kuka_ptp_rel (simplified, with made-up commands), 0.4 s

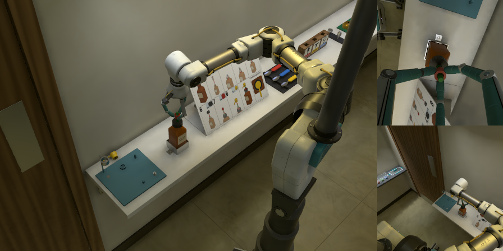R joints 80 36 -88 110 75 -92 100, 567 -112 194, 9 -8 -99, 90 -42 12, 17, tips 0 -15 199, 13 7 199, -12 8 199. Torso joints 511. Base. Camera -192 815 1410, 41 -55 -73, -79 -61 1

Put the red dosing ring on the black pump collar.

PTP_REL {A1 -1.27, A2 -0.12, A3 -0.57, A4 -0.54, A5 -1.43, A6 0.97, A7 -0.15}
GRIP(2.1)
